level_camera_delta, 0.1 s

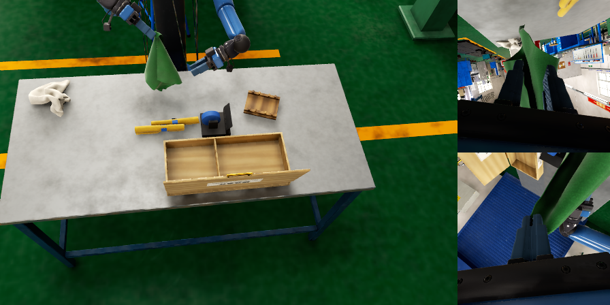R -202 1053 1052, 76 54 -35, -14 67 73, 2. L -49 1273 1085, -85 42 -31, 16 -35 -92, 30. Base. Camera 2312, 7 88 48, 100 -8 0

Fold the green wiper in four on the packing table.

R500500500500500500498 B500500500
